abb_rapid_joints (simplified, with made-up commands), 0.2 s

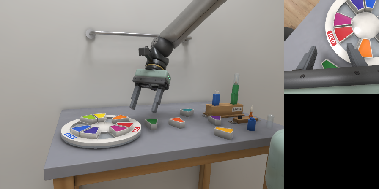R joints 6 54 36 94 4 53 65, 483 270 859, -39 40 -83, 72 69 0, 64. Torso joints 521. Camera -70 452 1009, 94 -30 -19, -30 -95 2
MoveAbsJ [5.9,53.6,35.9,93.9,3.6,52.9,64.9], v10, fine, tool0;
g_MoveTo 63.8;
Set_torso [520.9];

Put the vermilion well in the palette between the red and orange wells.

MoveAbsJ [15.3,49.4,35.7,103.3,8.4,43.3,68.3], v400, fine, tool0;
Set_torso [521.7];
